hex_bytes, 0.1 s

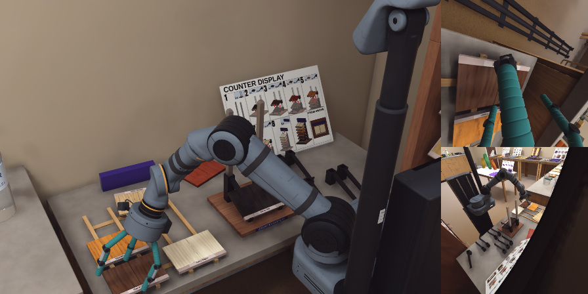R -264 997 954, -41 88 -23, 7 -23 -97, 127. Base. Camera 1037, 0 53 85, 100 0 0

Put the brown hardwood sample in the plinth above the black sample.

7EB81277D8008008000C1800800800
